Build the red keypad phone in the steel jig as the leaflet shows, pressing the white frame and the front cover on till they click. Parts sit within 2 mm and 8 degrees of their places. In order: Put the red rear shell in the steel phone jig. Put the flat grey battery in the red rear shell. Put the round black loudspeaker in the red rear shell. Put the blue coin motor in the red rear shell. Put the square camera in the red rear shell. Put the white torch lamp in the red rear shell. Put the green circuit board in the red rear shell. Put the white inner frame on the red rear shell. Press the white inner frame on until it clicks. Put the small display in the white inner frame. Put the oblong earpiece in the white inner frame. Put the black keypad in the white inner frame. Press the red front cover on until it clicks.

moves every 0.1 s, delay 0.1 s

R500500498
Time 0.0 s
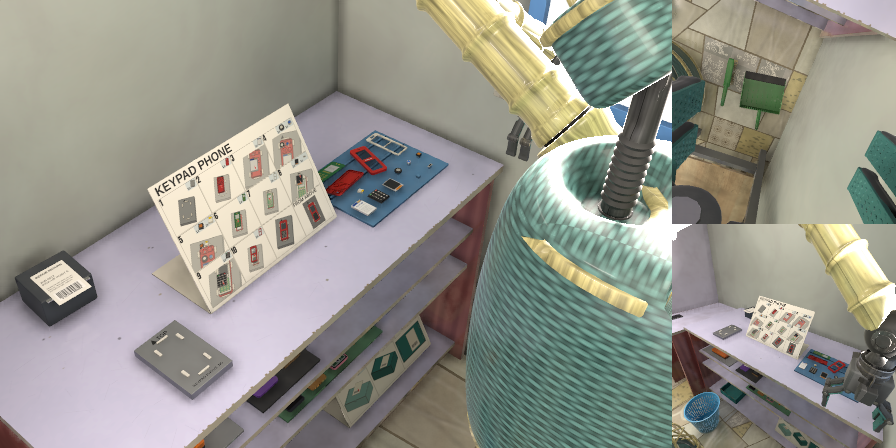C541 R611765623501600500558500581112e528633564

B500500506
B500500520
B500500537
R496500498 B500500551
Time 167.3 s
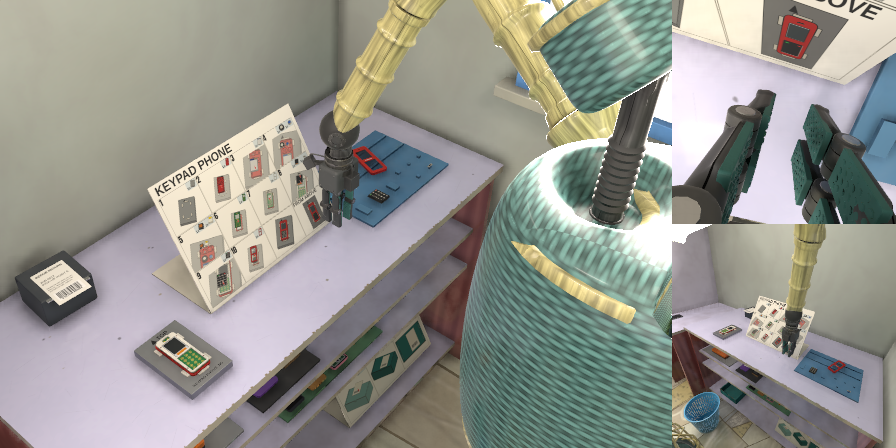C541 R507803609500600499564500577026e560637590

R532501538e543514527
R529500537e547514526
R530500536e551517526
R532498536e556520527
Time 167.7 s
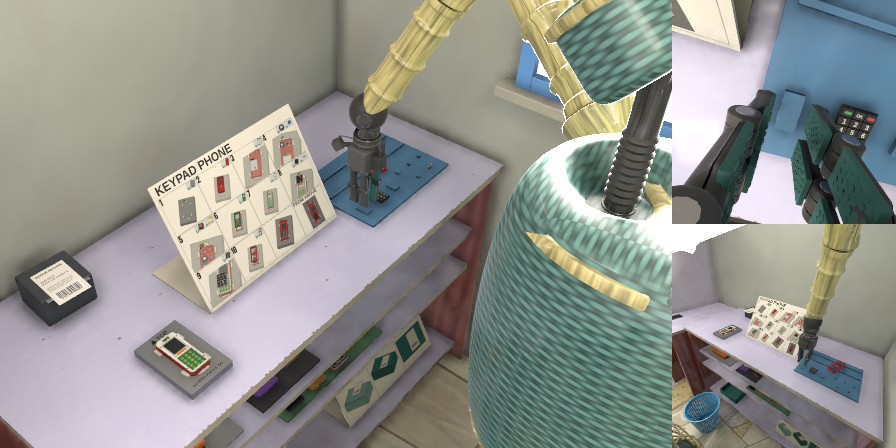C541 R522803628501600499564500577026e574639597

R534497537e558523527
R536500539
R535502539
R532502537
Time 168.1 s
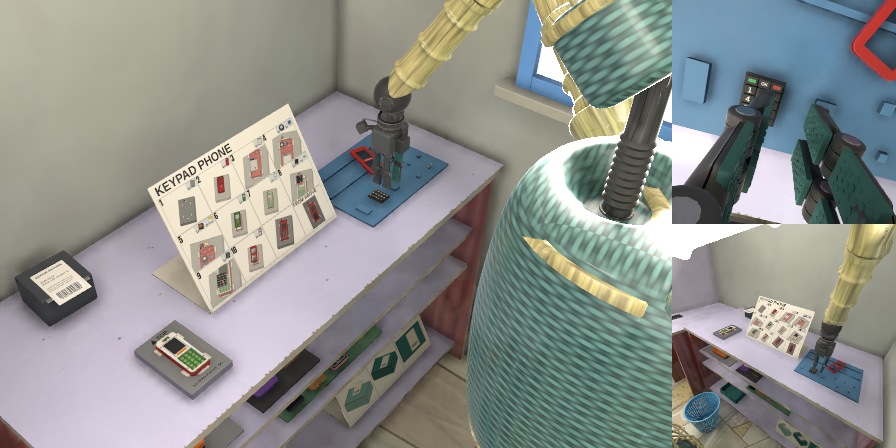C541 R537802644501600500564500577026e592643604

R529501533e544526516
R526500529e541527515
R522500525501499500500
R519499522
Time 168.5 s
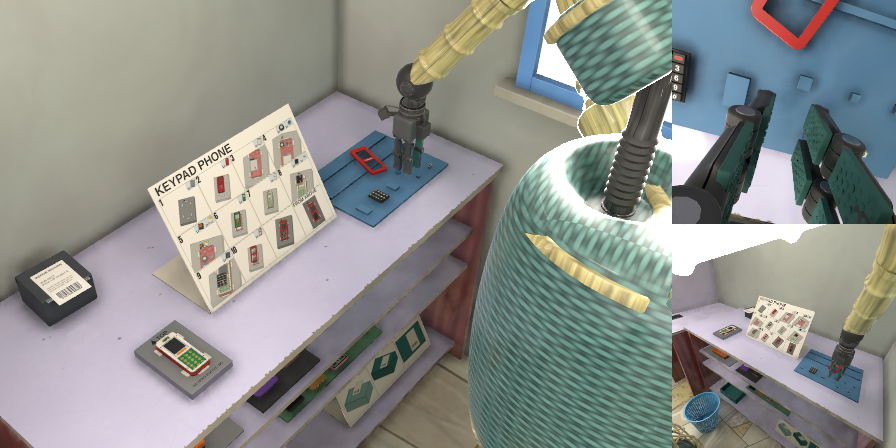C541 R549803659500600499563501577026e605648607

R516499518
R513499516
R512499514
R510500512
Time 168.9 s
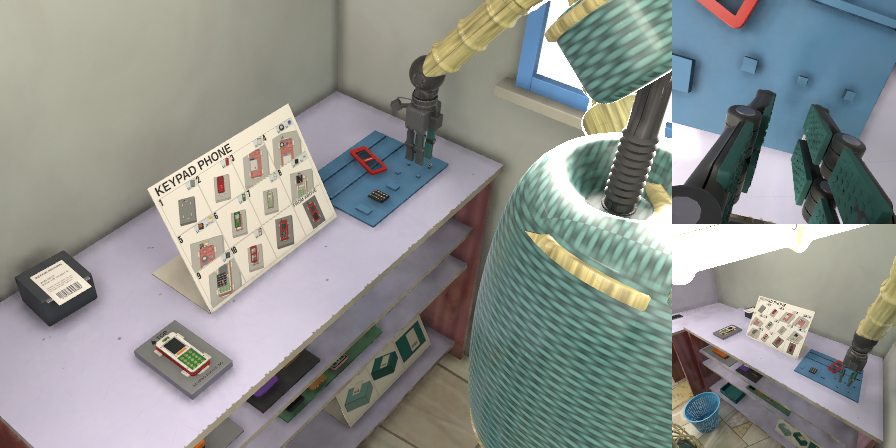C541 R556802667500600500563500577026e611650608

R508501510
R507502508e519527509
R505506506e515528509
R503511503e510529509
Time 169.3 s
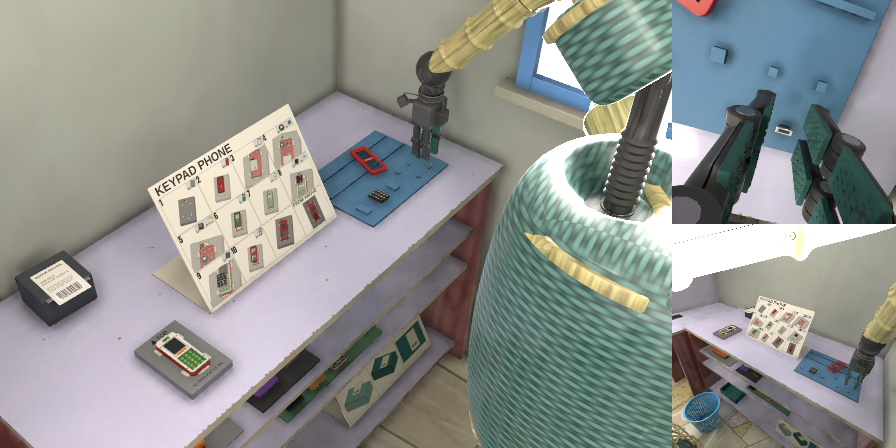C541 R560803671500600500563500577026e614653609

R501512500e508529509
R499509498e507526508
Re509523507
hold
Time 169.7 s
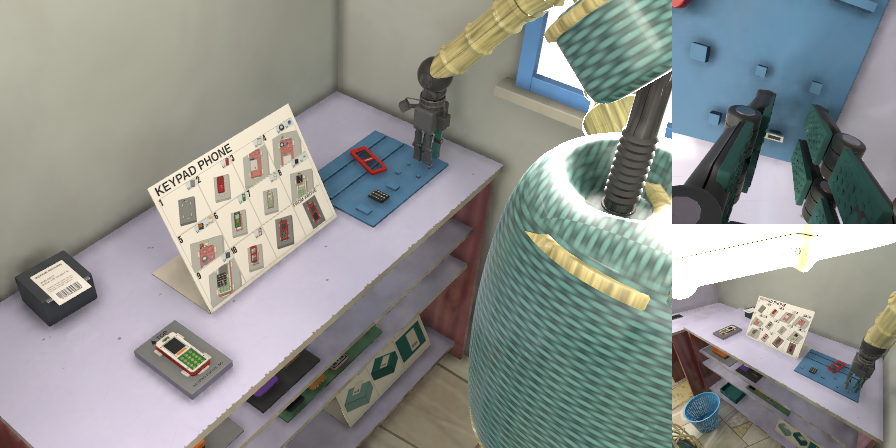C541 R561807672500600500563500577026e613655610

R497500498
hold
hold
R498503498
